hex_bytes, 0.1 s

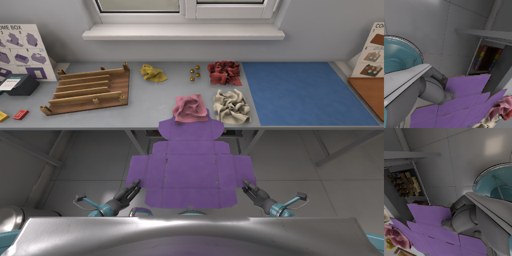R 216 645 167, -62 -1 79, 0 100 2, 0, tips 15 41 124, 20 52 125, 5 52 125. L -219 645 164, 61 -1 79, 0 -100 -1, 0, tips 16 -41 124, 22 -52 125, 6 -53 125. Base. Head 0 56. Camera 1426, 0 83 56, 100 0 0

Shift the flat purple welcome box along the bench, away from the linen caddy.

800800800800800800FFF800800800800800800800800800800800800800800800FFF8008008008008008008008008006C78007FE800800
